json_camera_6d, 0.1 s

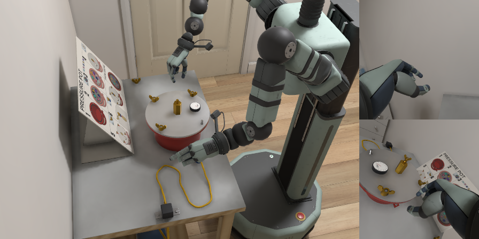R -4 -159 1435, 4 79 61, -76 42 -50, 20, tips 13 17 104, 13 62 105, 6 37 62, -9 34 55. L -10 105 1060, -82 37 44, 43 -10 90, 13, tips 13 -21 104, 13 -58 105, 6 -37 62, -8 -34 55. Base. Camera 1101, 0 -69 -73
{"right": {"position": [-0.004, -0.159, 1.435], "rotation": [0.650, 0.441, -0.619, -0.759, 0.423, -0.495], "gripper": 0.020, "thumb": [0.013, 0.017, 0.104], "index": [0.013, 0.062, 0.105], "middle": [0.006, 0.037, 0.062], "ring": [-0.009, 0.034, 0.055]}, "left": {"position": [-0.010, 0.105, 1.060], "rotation": [-0.380, -0.922, 0.077, 0.430, -0.102, 0.897], "gripper": 0.013, "thumb": [0.013, -0.021, 0.104], "index": [0.013, -0.058, 0.105], "middle": [0.006, -0.037, 0.062], "ring": [-0.008, -0.034, 0.055]}, "base": [0.000, 0.000, 0.000]}

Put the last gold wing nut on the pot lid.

{"right": {"position": [-0.032, -0.177, 1.454], "rotation": [0.421, 0.502, -0.755, -0.907, 0.245, -0.343], "gripper": 0.019, "thumb": [0.013, 0.017, 0.104], "index": [0.012, 0.061, 0.105], "middle": [0.006, 0.037, 0.062], "ring": [-0.009, 0.034, 0.055]}, "left": {"position": [-0.010, 0.105, 1.060], "rotation": [-0.380, -0.922, 0.077, 0.430, -0.103, 0.897], "gripper": 0.014, "thumb": [0.012, -0.021, 0.104], "index": [0.013, -0.057, 0.105], "middle": [0.005, -0.037, 0.062], "ring": [-0.008, -0.034, 0.055]}, "base": [0.000, 0.000, 0.000]}
